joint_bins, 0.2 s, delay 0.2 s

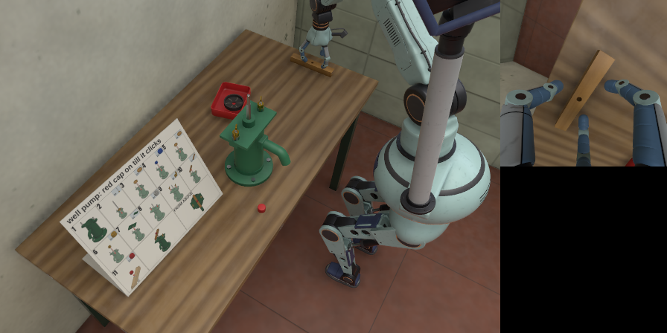R joints 32 43 88 6 42 -125, 438 -305 770, -4 -1 -100, 1 100 -1, 71, tips 0 -43 147, 38 22 146, -38 22 146. Torso joints 210. Base. Camera -79 982 1897, 32 -50 -80, -84 -54 0

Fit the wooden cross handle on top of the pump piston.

128 133 126 135 123 122 100 128 132 128 121 124 128 135 124 128 128 128 128 128
